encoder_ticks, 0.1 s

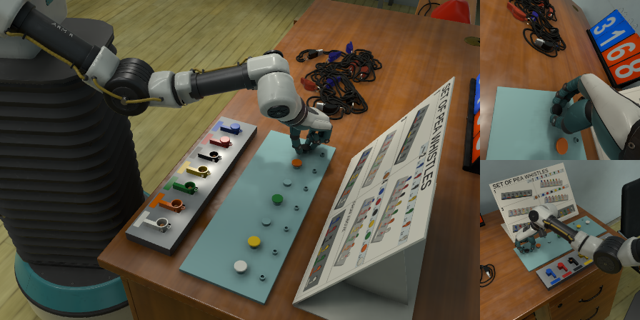R joints 49 -1 61 24 -73 -39, 674 -145 26, 4 4 -100, 78 63 5, 19, tips 15 28 125, 24 62 126, 6 63 126, -10 40 66, -21 39 59. Torso joints 282. Camera 570 -971 701, -5 75 -66, 100 7 0
2608,2035,2739,2321,1214,1607,19,15,28,125,24,62,126,6,63,126,-10,40,66,-21,39,59,282

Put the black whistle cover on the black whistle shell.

2607,2035,2743,2320,1212,1608,4,16,33,123,23,59,125,6,62,125,-10,40,63,-21,39,57,282
